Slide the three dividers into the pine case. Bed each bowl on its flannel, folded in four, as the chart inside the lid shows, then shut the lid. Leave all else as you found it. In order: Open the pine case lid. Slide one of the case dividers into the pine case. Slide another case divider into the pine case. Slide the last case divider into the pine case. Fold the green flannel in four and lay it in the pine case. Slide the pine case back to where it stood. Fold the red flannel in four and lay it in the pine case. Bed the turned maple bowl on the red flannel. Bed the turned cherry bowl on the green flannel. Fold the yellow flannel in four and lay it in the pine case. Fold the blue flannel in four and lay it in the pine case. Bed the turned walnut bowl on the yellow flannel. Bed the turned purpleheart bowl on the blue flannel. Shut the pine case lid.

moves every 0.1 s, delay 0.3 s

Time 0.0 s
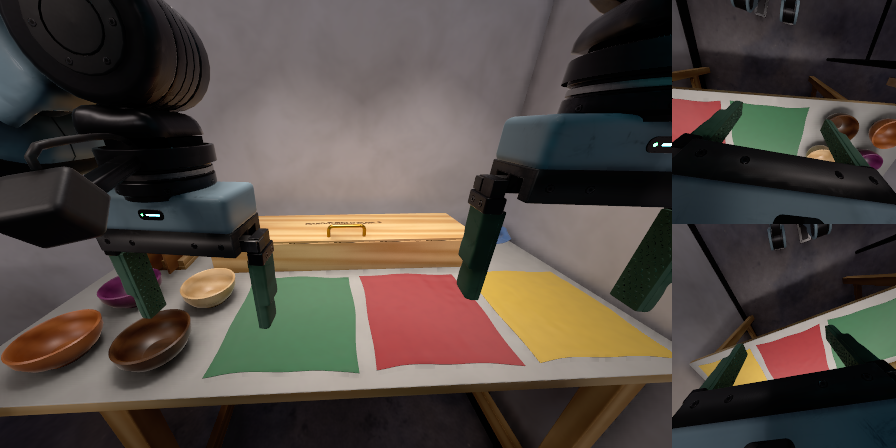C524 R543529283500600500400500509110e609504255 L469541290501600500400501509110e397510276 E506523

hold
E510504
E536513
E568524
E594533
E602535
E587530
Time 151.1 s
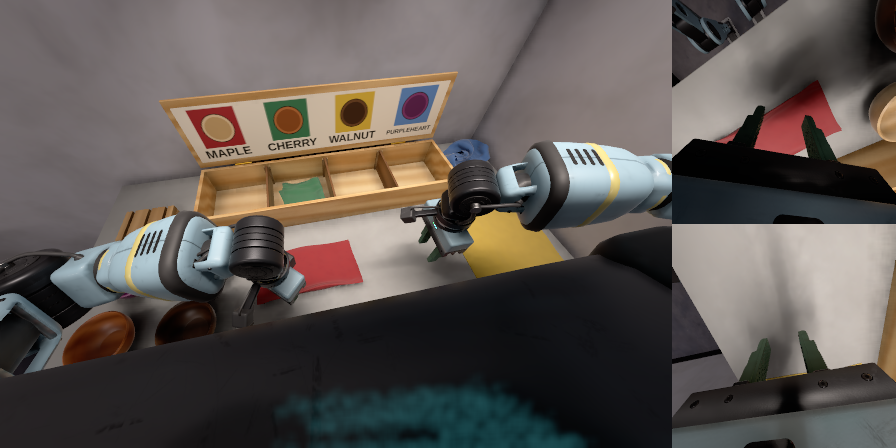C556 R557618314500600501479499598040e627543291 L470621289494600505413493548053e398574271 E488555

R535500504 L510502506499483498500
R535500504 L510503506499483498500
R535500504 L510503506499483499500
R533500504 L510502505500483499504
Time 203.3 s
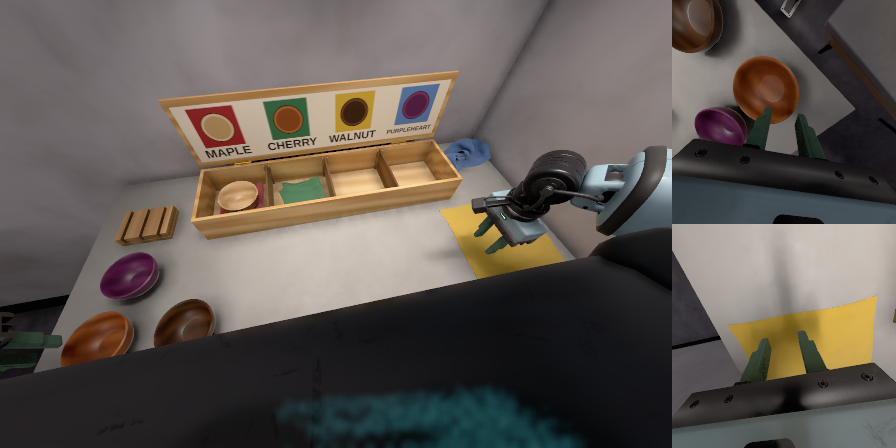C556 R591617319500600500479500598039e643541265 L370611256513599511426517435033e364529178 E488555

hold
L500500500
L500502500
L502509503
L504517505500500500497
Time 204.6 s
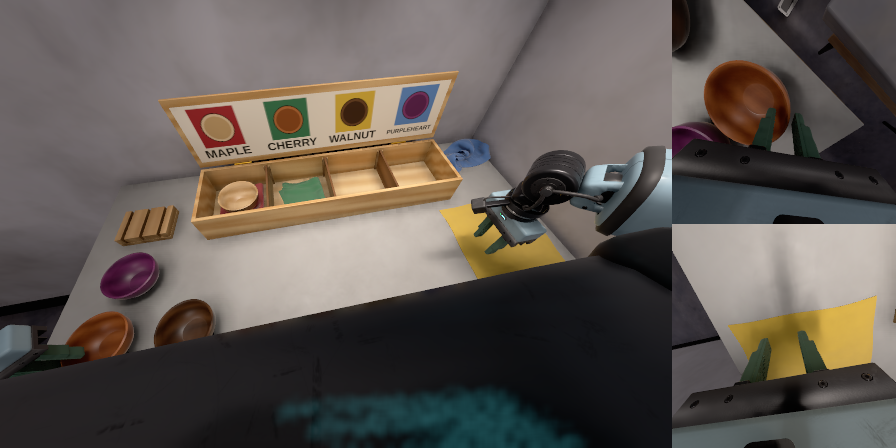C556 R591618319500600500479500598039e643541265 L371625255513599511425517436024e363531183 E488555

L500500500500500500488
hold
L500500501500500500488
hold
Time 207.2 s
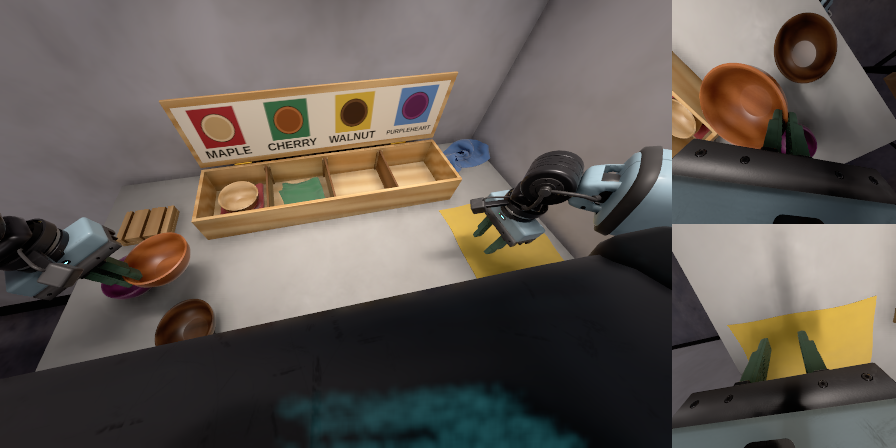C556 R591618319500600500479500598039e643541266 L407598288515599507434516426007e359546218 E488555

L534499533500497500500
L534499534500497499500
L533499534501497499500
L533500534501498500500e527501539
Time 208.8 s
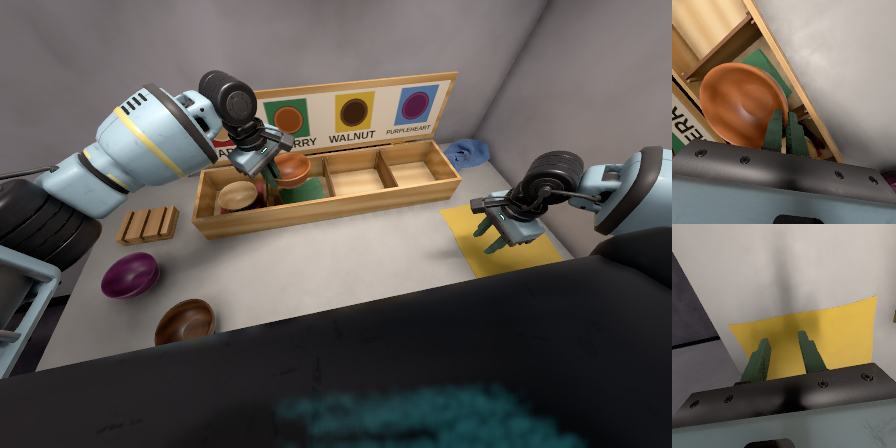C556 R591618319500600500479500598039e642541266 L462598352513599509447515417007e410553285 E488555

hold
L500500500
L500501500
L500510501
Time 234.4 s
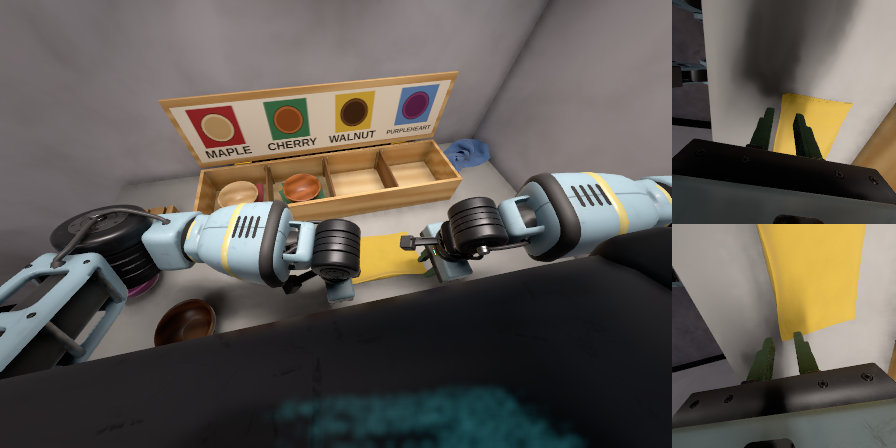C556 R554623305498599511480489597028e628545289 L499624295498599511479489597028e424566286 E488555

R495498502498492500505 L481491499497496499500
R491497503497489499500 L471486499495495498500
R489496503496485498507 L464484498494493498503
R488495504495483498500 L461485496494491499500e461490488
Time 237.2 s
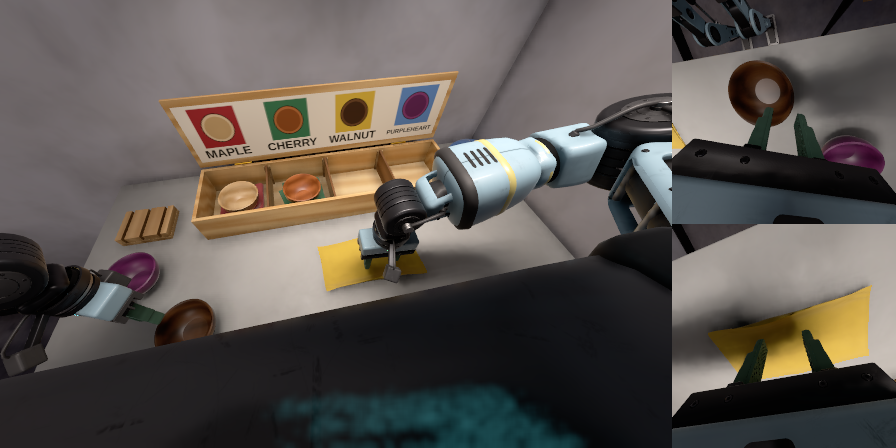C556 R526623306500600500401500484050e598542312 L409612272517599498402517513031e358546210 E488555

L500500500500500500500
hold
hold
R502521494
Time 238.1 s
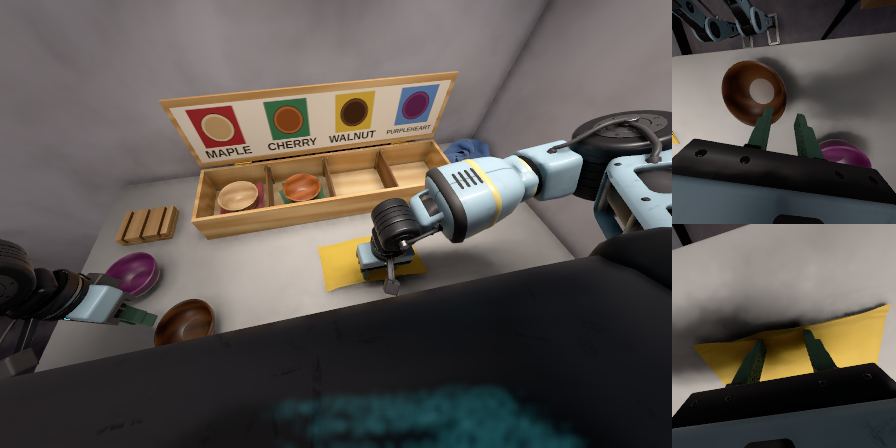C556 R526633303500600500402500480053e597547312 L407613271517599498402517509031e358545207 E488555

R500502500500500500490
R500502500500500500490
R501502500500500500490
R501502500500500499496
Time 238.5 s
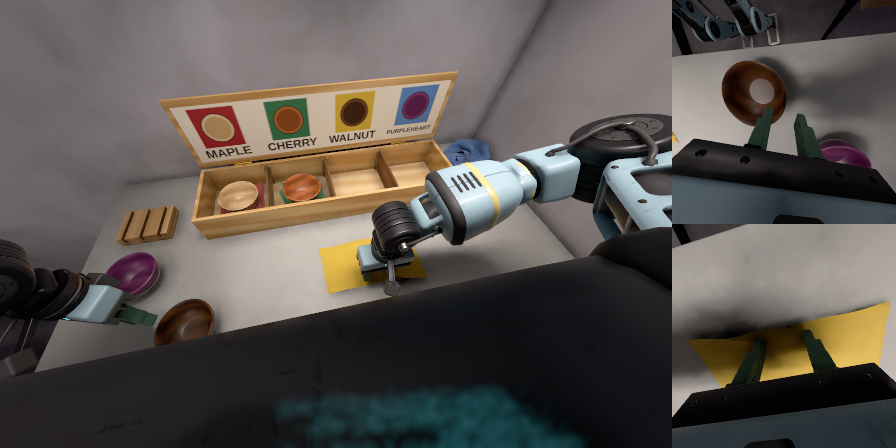C556 R526633303500600500402500479052e597548312 L407613271517599498402517509031e358545208 E488555

hold
hold
R500502500500500500490
R500502500500500500490
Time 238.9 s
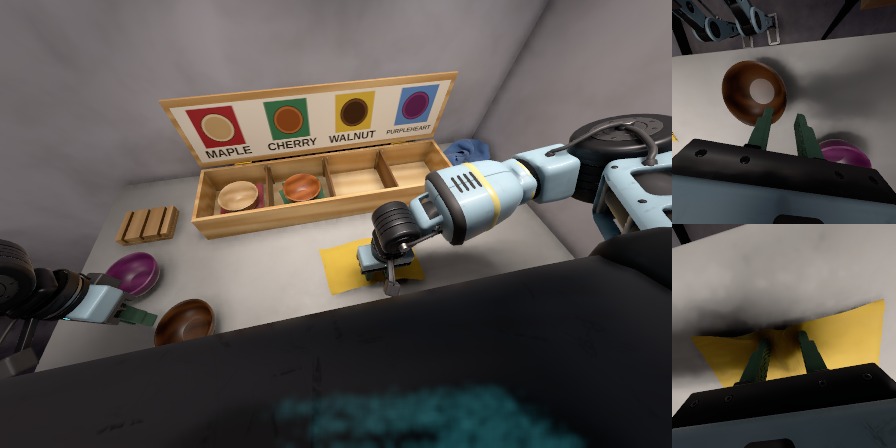C556 R526633303500600500402500479039e597548312 L407613271517599498402517509031e358545208 E488555

R501502500500500500494
hold
hold
hold
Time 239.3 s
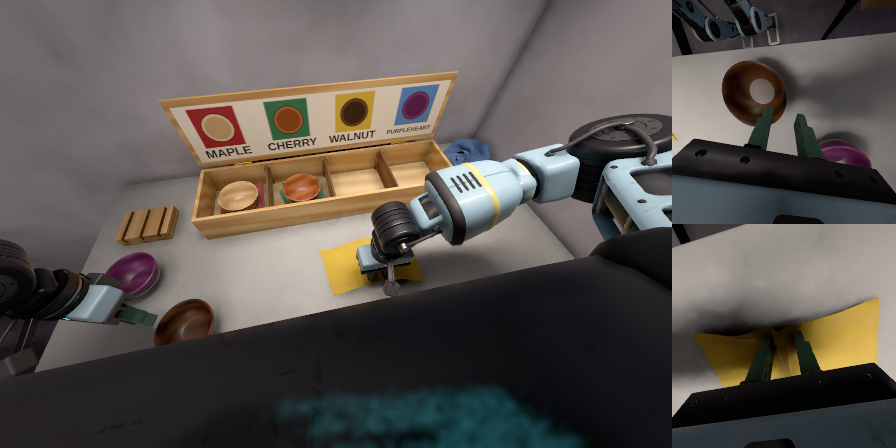C556 R526633303500600500402500479030e597548312 L407613271517599498402517509031e358545208 E488555

R501502500500500499490
hold
R500502500500500500497
hold
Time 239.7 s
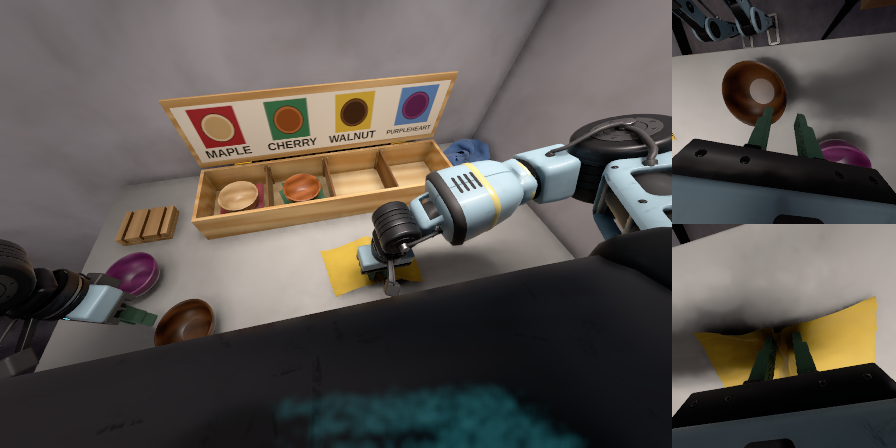C556 R526633303500600500402500479018e597548312 L407613271517599498402517509031e358545208 E488555

R501502500
hold
hold
R501500500499500500504
R501497500499500500515
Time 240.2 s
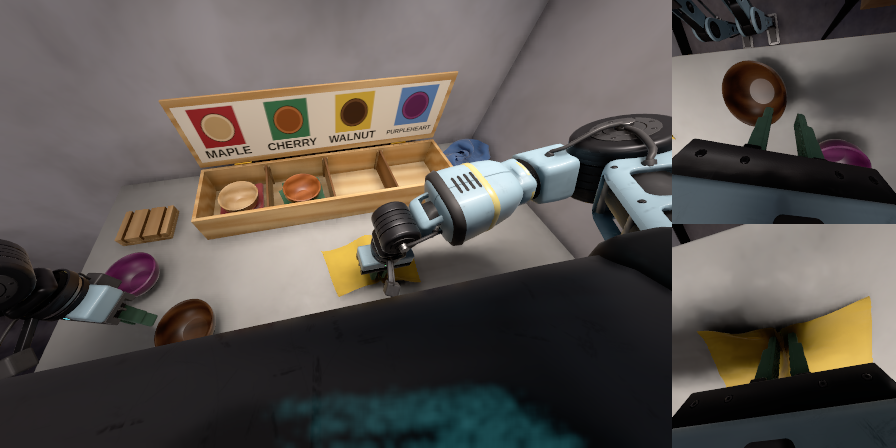C556 R526633303500600500402500479013e597548312 L407613271517599498402517509031e358545208 E488555

R500493500e499492501
R499489501501500500510
R499487504
R498488508500500500504
R497491515
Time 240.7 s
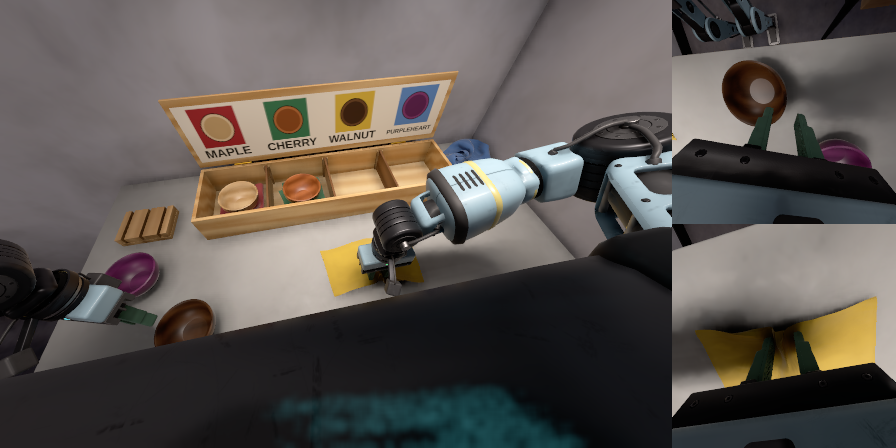C556 R526632303500600499402500479028e597547312 L407612271517599498402517509031e358545207 E488555

R497495518
R498498513
hold
hold
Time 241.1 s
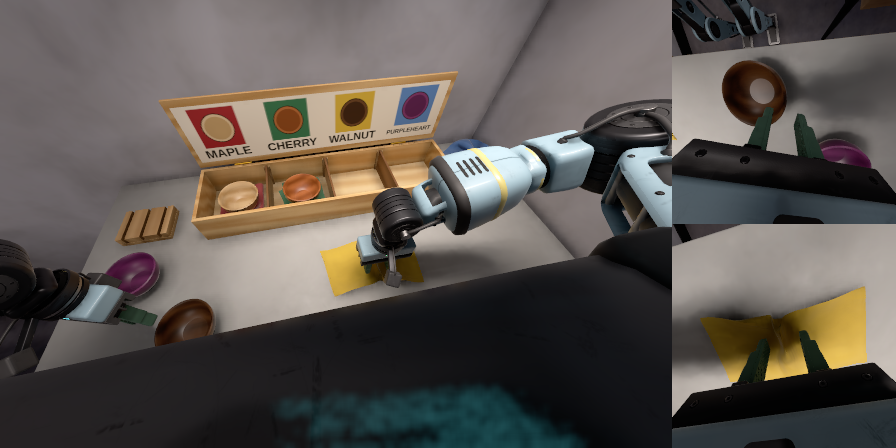C556 R525627307500600500402500479042e597543312 L407613271517599499402517509031e358545208 E488555

hold
R501504503500500499497
R501508507500500499494
R501511507
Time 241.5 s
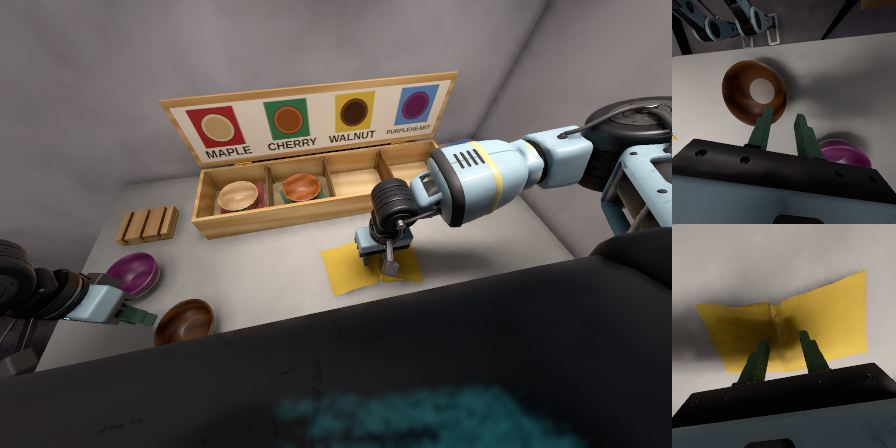C556 R525626310500600500402500479042e597543312 L407613271517599498402517509031e358545208 E488555

R501512504
R500511502
R500509500
hold
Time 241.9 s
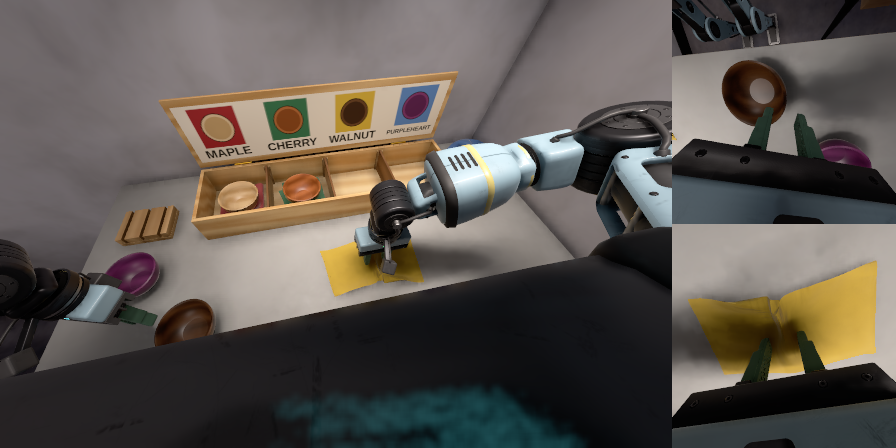C556 R525630313501600500402501479036e596544312 L407613271517599498402517509031e358545208 E488555

hold
R500500500500500500490
R500500500500500500490
R500500500500500500490
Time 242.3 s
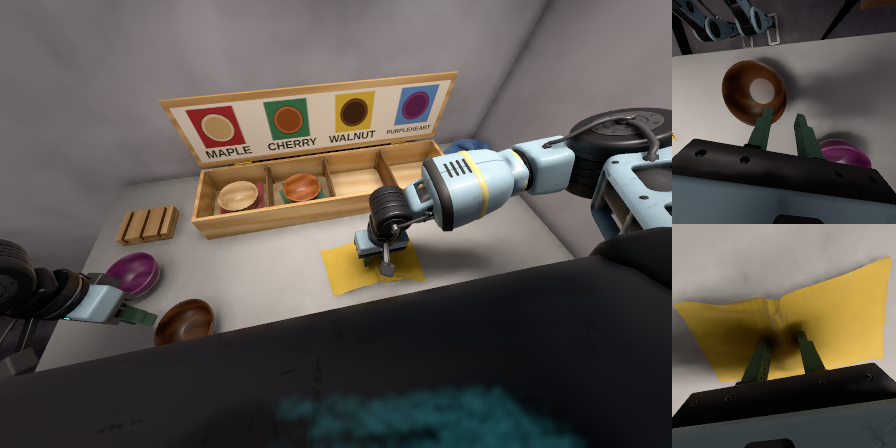C556 R525633313500600500402500479036e596547313 L407613271517599498402517509031e358545208 E488555

R500500500500500500490
hold
hold
R500501500500500500492
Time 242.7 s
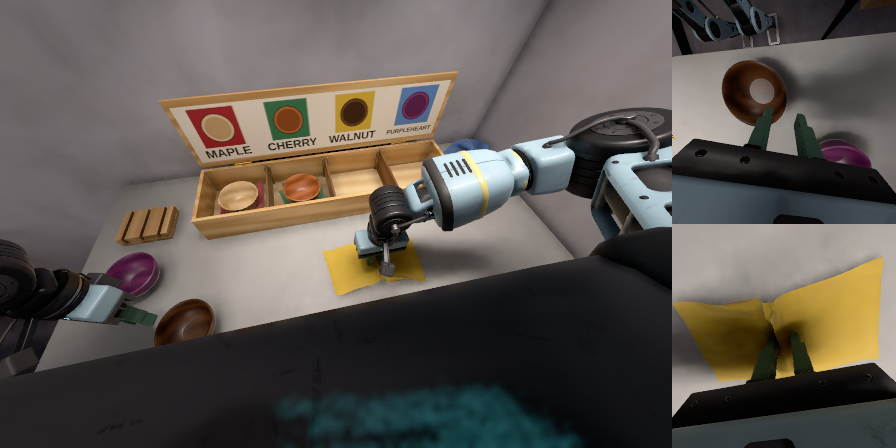C556 R525633313500600500402500479017e596547313 L407613271517599498402517509031e358545208 E488555

R500501500500500500492
hold
R501501500
hold
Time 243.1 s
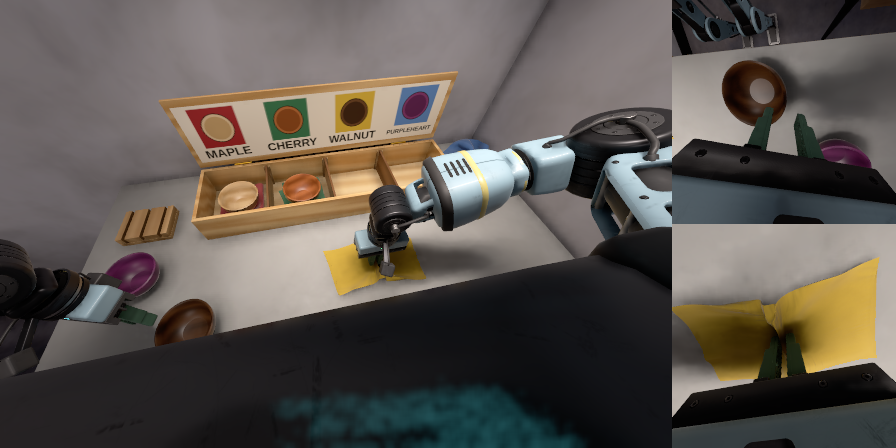C556 R525633313500600500402500479008e596547313 L407613271517599498402517509031e358545208 E488555

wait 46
R500501500
hold
hold
R500496500
R500491500
R500485500500500500495
R500481500
R500480500
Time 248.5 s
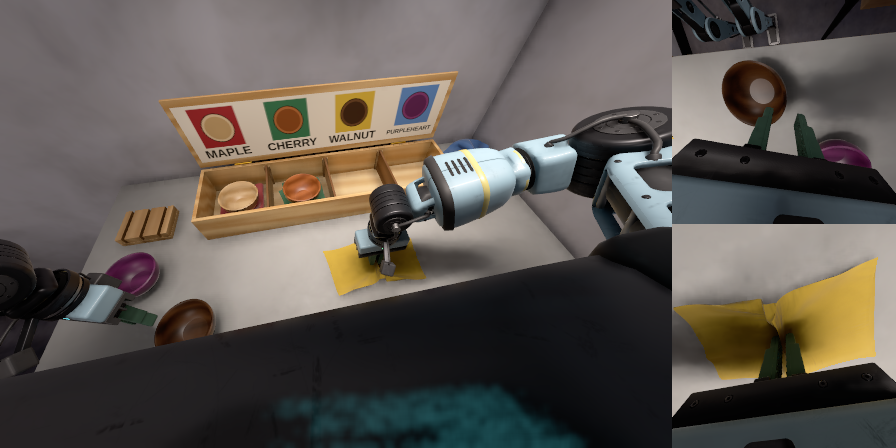C556 R525631313500600500402500479007e596546312 L407613271517599498402517509031e358545208 E488555

R500481500
R499486500
R500491501
R500496500
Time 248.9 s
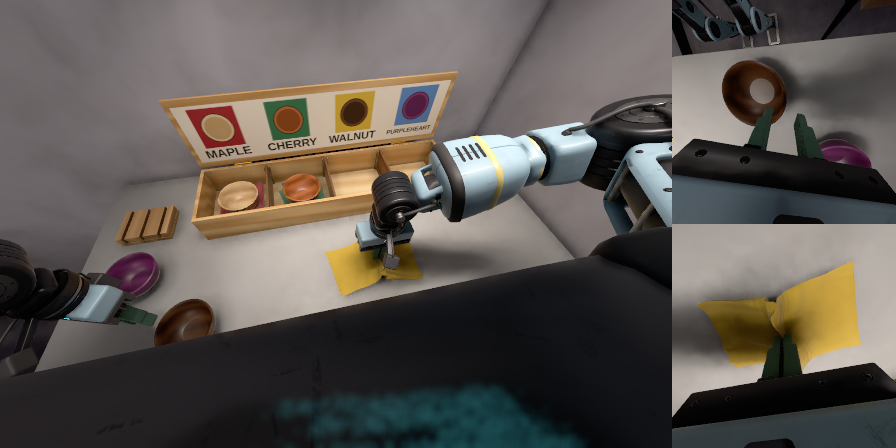C556 R525623313500600500402500479002e598542312 L407613271517599499402517509031e358545208 E488555

R500499500
R500500500e500497500
Re500496500
hold
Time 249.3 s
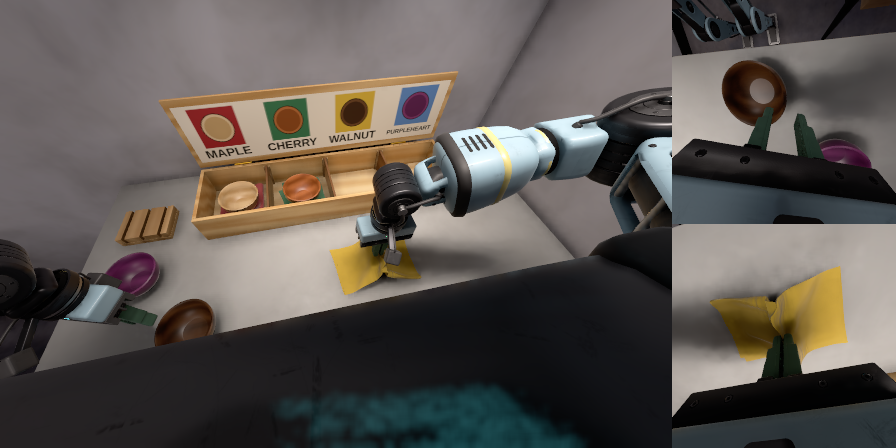C556 R525620313500600500402500479002e598540312 L407613271517599498402517509031e358545208 E488555

hold
hold
R500505500
R500511500
R500514500
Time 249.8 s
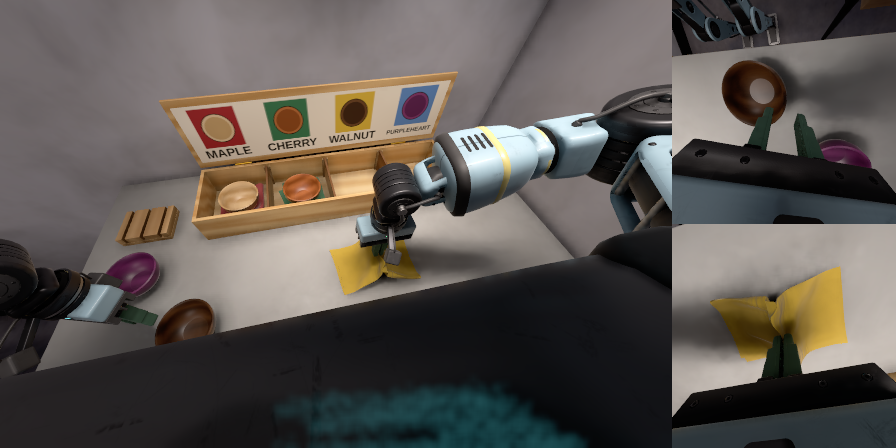C556 R525620313500600500402500479002e598539312 L407613271517599498402517509031e358545208 E488555

R500513500
R500510499
R500508499
hold
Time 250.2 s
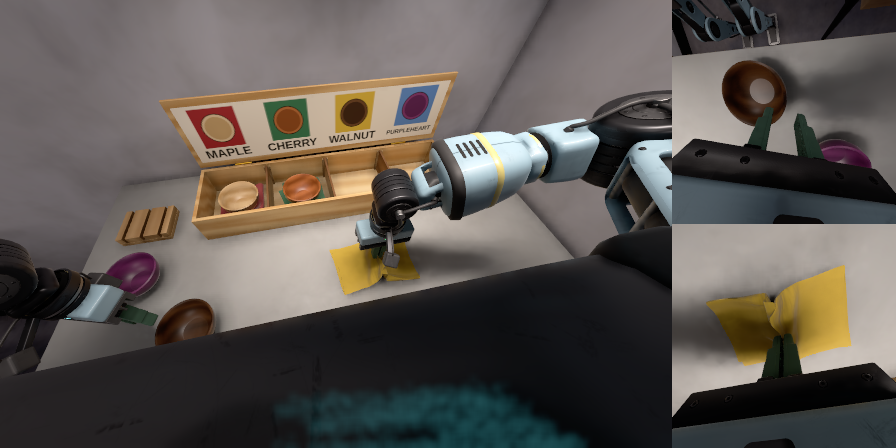C556 R525624313500600500402500479002e597542312 L407613271517599498402517509031e358545208 E488555

hold
hold
R500499501500501500522
R501499501500501500540
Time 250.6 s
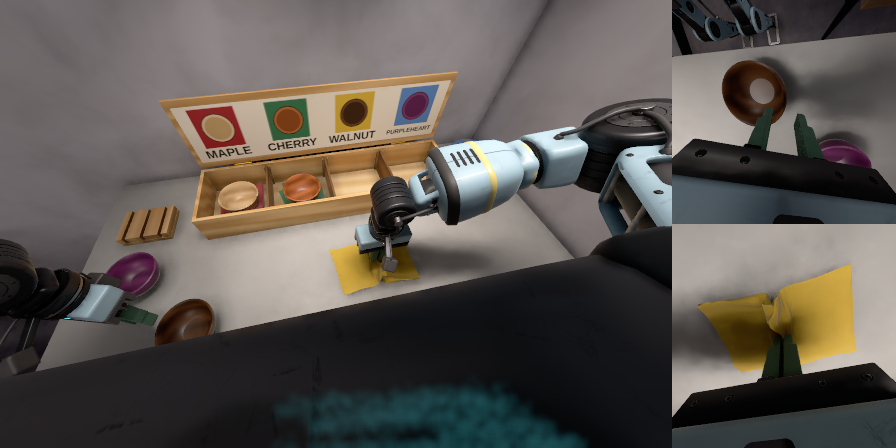C556 R525628313500600500402500479002e597544312 L407613271517599498402517509031e358545208 E488555

R501500500
R502502499500499500521
R502508498
R501513498
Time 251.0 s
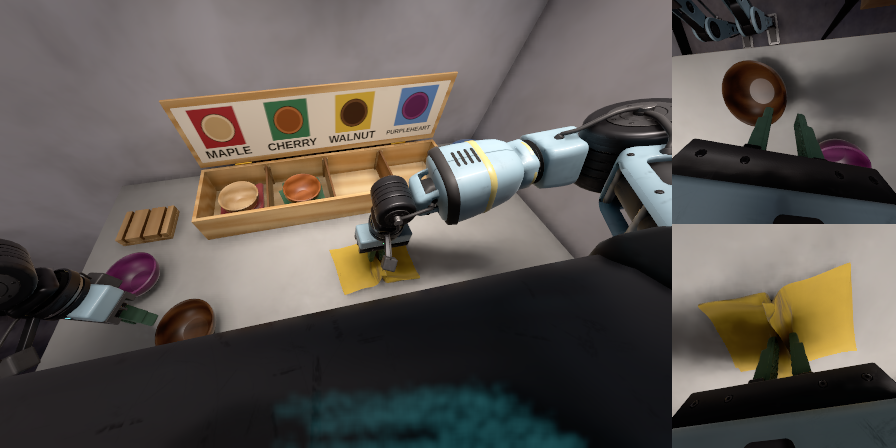C556 R525627313500600500402500480023e597544312 L407613271517599498402517509031e358545208 E488555

R500513499
R500510499
hold
hold
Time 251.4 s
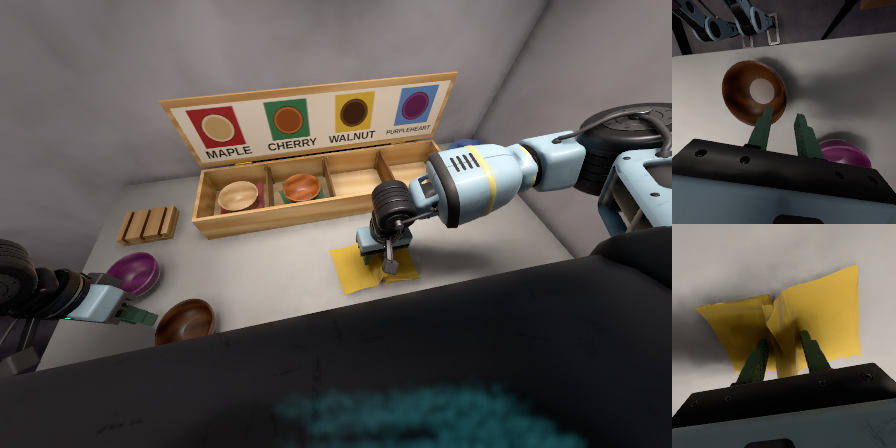C556 R526630313500600500402500479044e597545312 L407613271517599498402517509031e358545208 E488555

R500500500500500500478
hold
hold
hold
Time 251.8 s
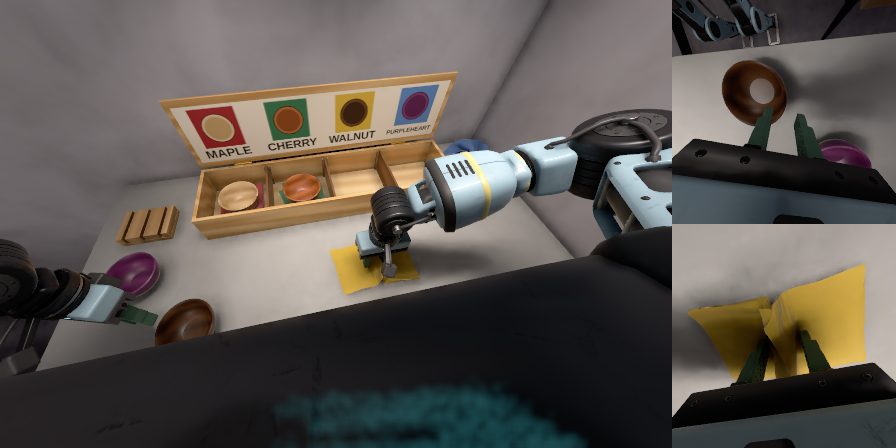C556 R526633312500600500402500479044e597547312 L407613271517599498402517509031e358545208 E488555

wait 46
R500500500500500500490
R500500500500500500490
R500500500500500500490
R500500500500500500494
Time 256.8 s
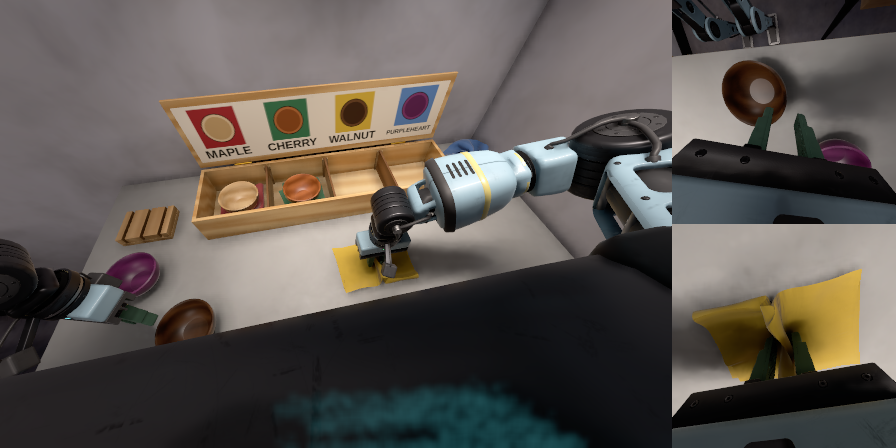C556 R526633312500600500402500479022e597547312 L407613271517599498402517509031e358545208 E488555

R501501500500500500494
R501501500
hold
hold
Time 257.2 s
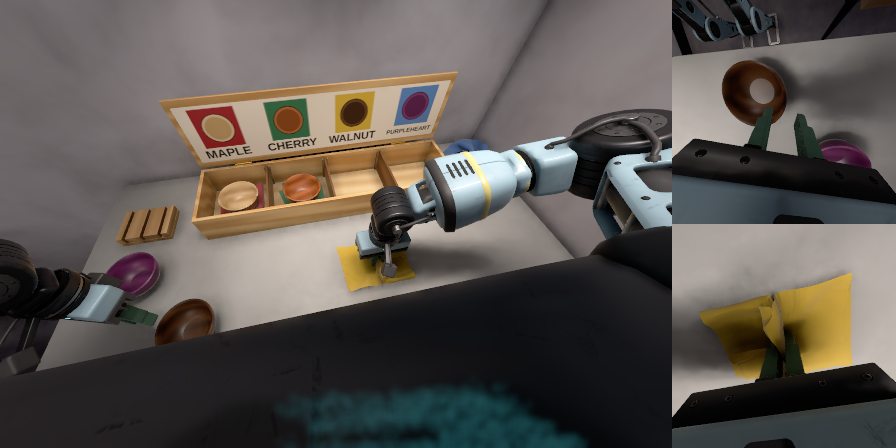C556 R526633312500600500402500479004e597547312 L407613271517599498402517509031e358545208 E488555

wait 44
R500496500
R500491500
R500485501
R499481501
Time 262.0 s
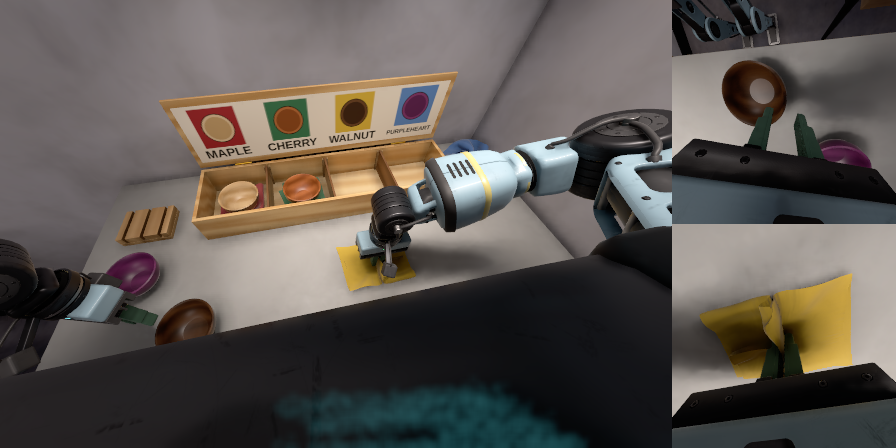C556 R526633312500600500402500479004e597547312 L407613271517599498402517509031e358545208 E488555

R499479500
R500481500e503487500
R500486501e502489500
R500491500
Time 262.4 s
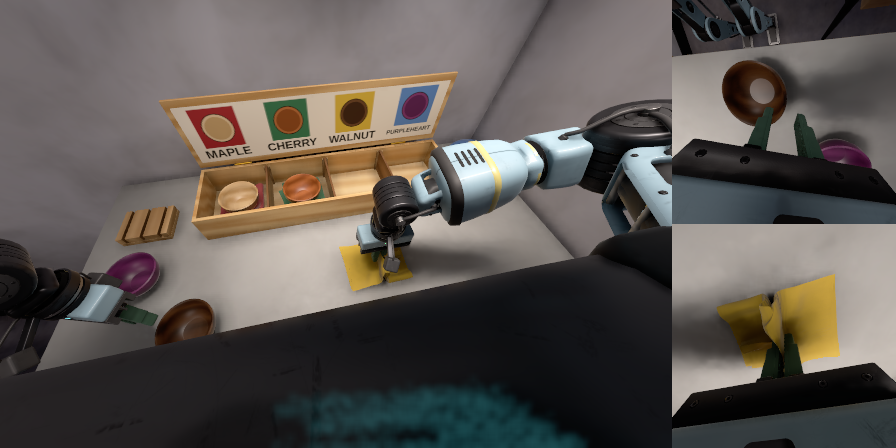C556 R526626313500600500402500479004e598544312 L407613271517599498402517509031e358545208 E488555

R500495500
hold
R500500500
hold
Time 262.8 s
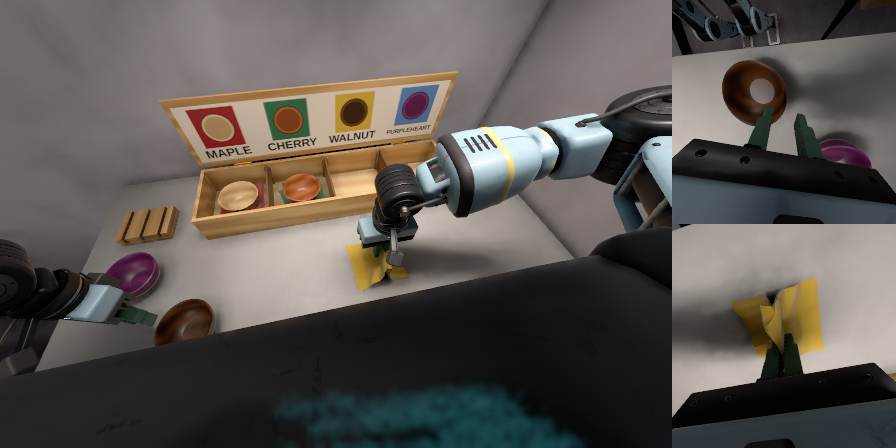C556 R526620312500600500402500479004e599539312 L407613271517599499402517509031e358545208 E488555

R500499500
R500490500
R500479500
R500466501
R500458502
R501454504e505475495
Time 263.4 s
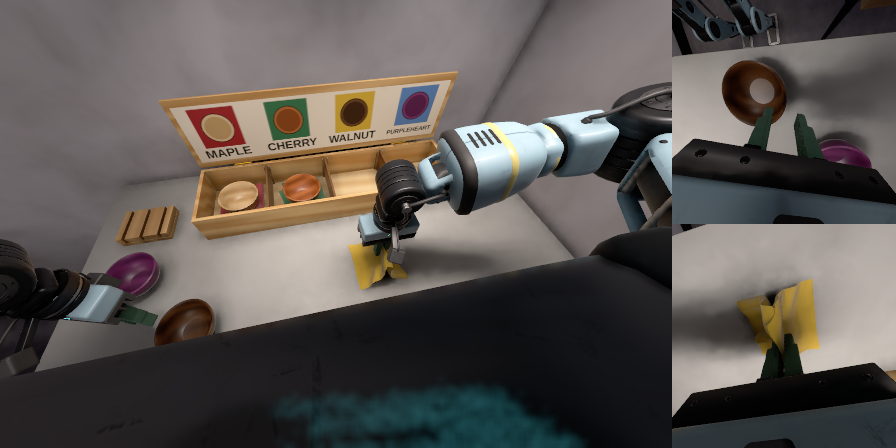C556 R526617312500600500402500479004e599538311 L407613271517599498402517509031e358545208 E488555

R503456508e506476494
R505459515e507480493
R508463522e508485493
R511470530e507489494
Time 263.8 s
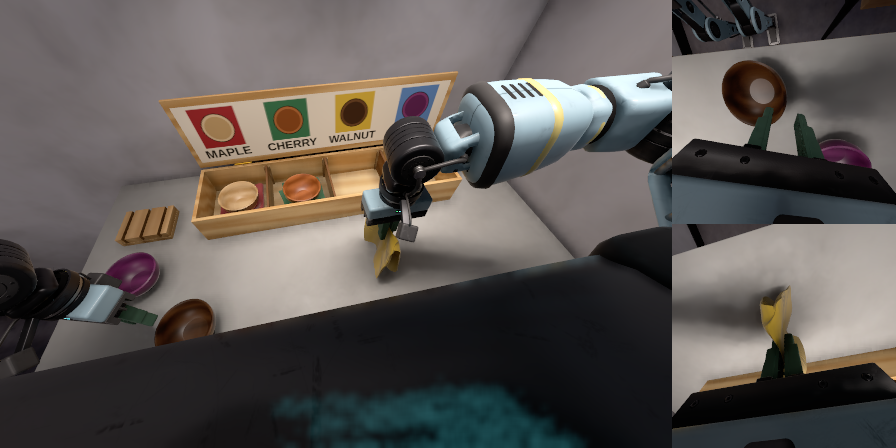C556 R527598314500600500402500479004e602529310 L407613271517599498402517509031e358545208 E488555

R513479535e505494496
R515486540500501500500e504497497
R517492543
R518497543500500500500
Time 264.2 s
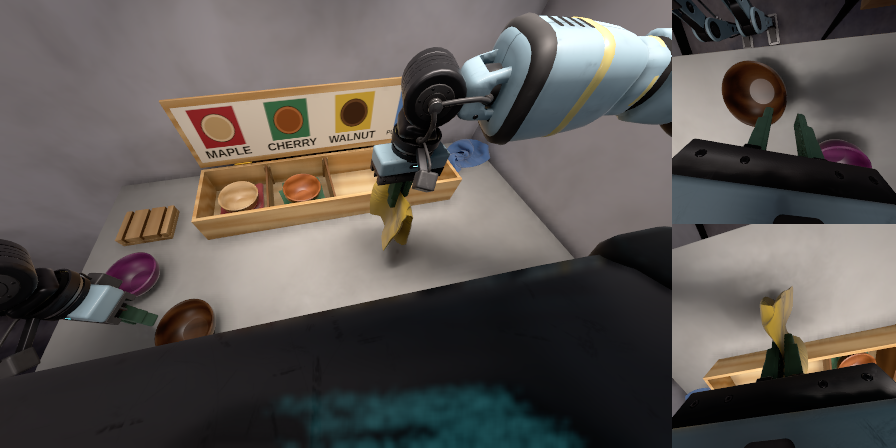C556 R530583325500600500402500479004e605522307 L407613271517599498402517509031e358545208 E488555

R518499543
R517498544
R516499544
R516501544
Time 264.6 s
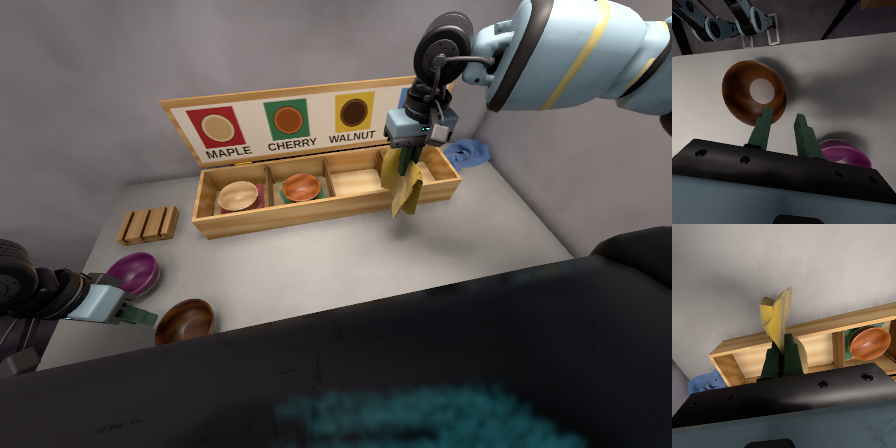C556 R538580343500600499402500479004e606523306 L407613271517599498402517509031e358545208 E488555

R516502544
R516504544e479502511
R515507543
R512515539
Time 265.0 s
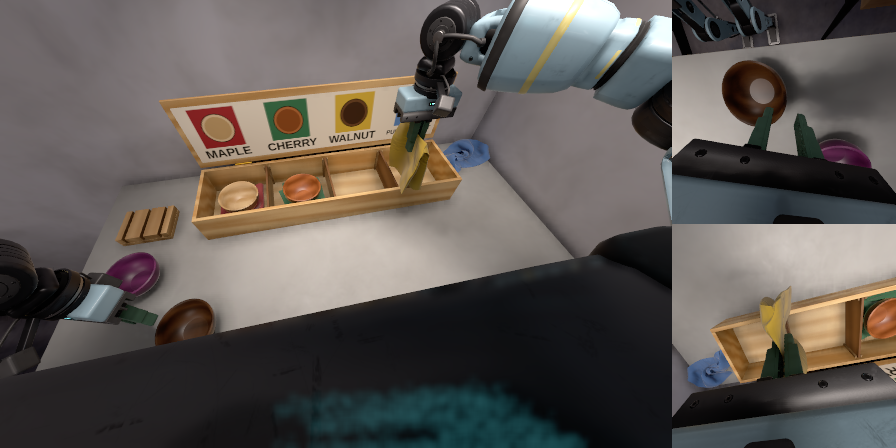C556 R545580363500600499402500479004e602525309 L407613271517599498402517509031e358545208 E488555

R509523533
R506524522
R503521511
R501513503
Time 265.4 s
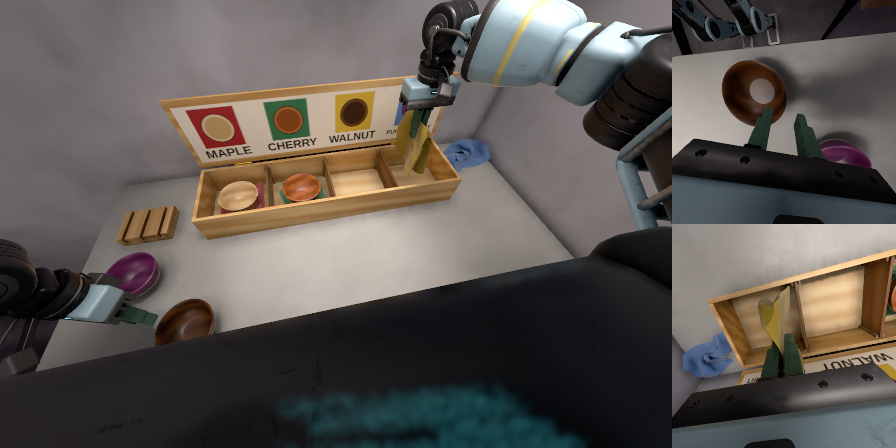C556 R551585381500600499402499479004e592527314 L407613271517599498402517509031e358545208 E488555

hold
R500500500
hold
hold
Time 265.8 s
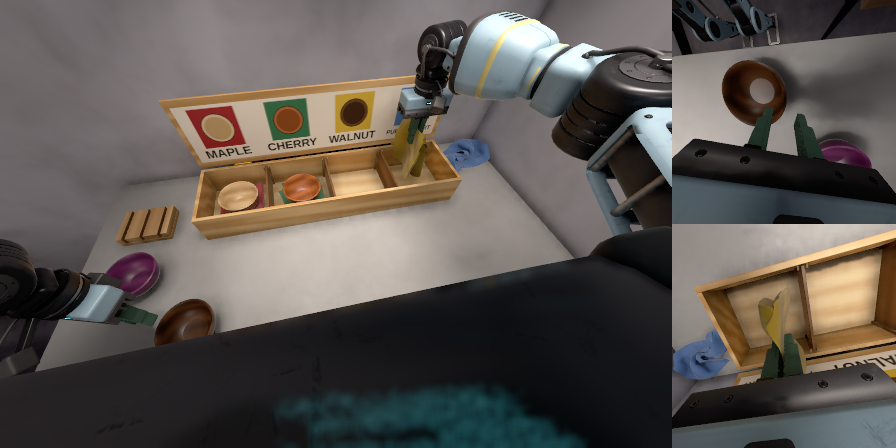C556 R552592385500600500402500479004e586533316 L407613271517599498402517509031e358545208 E488555

hold
hold
hold
hold
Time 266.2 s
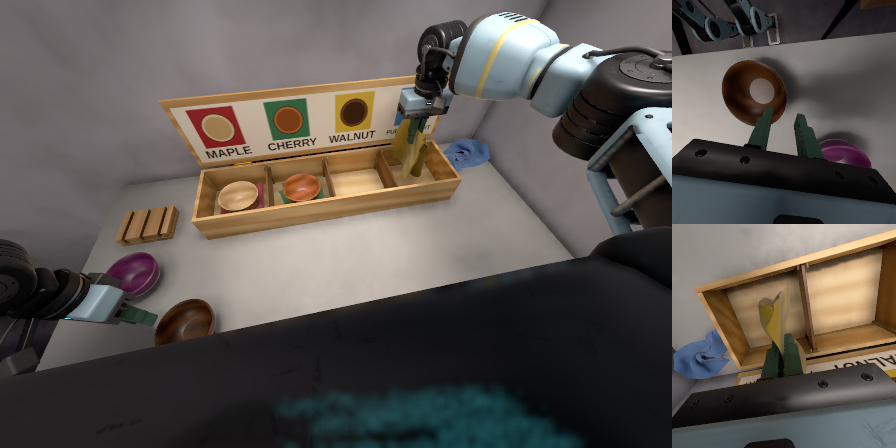C556 R552592385500600500402500479004e586533316 L407613271517599498402517509031e358545208 E488555

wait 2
R501510503
R501520505
R498522503
R495518500
R491515498
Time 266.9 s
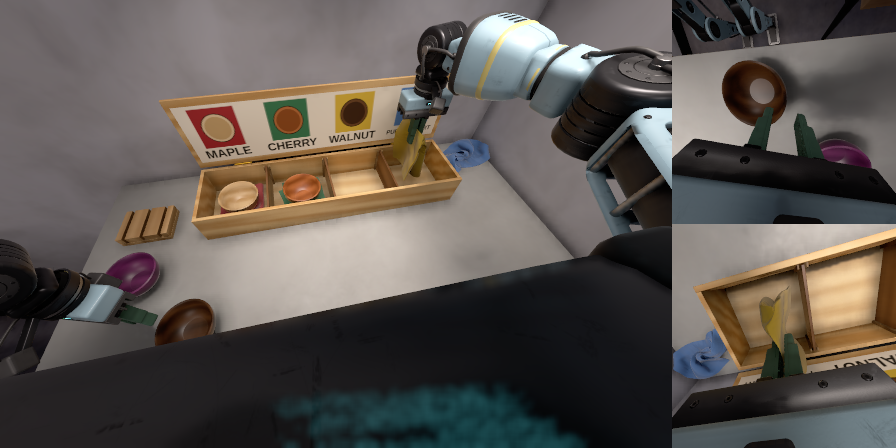C556 R552593386500600500402500479004e586533316 L407613271517599499402517509031e358545208 E488555

R487513497
R484511497500500499500
R481510496500500498500
R479509496501500497500
